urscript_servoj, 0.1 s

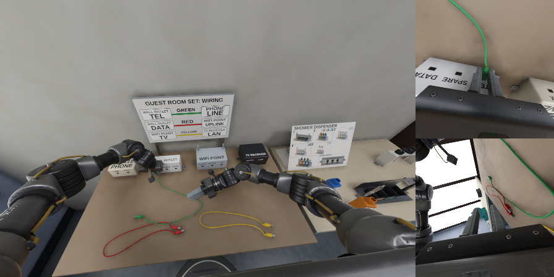R joints 43 23 -76 79 -39 29 -65, 415 42 967, -24 94 -26, 6 -25 -97, 26. L joints 63 27 -86 68 -59 -27 121, 615 247 896, 25 0 -97, 1 100 0, 14. Torso joints 921. Base. Camera 133 -8 1621, 71 -7 -70, -10 -99 0
servoj([0.7449, 0.4050, -1.3265, 1.3851, -0.6772, 0.4984, -1.1271]) # right
rq_move(195) # right
servoj([1.0927, 0.4743, -1.5035, 1.1910, -1.0292, -0.4759, 2.1174]) # left
rq_move(223) # left
set_torso([0.921])
set_base([0.000, 0.000, 0.0000])

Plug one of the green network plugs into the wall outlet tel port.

servoj([0.7452, 0.4043, -1.3268, 1.3836, -0.6773, 0.4990, -1.1272]) # right
servoj([1.0925, 0.4750, -1.5036, 1.1932, -1.0320, -0.4736, 2.1167]) # left
rq_move(190) # left
set_base([0.000, 0.000, 0.0002])
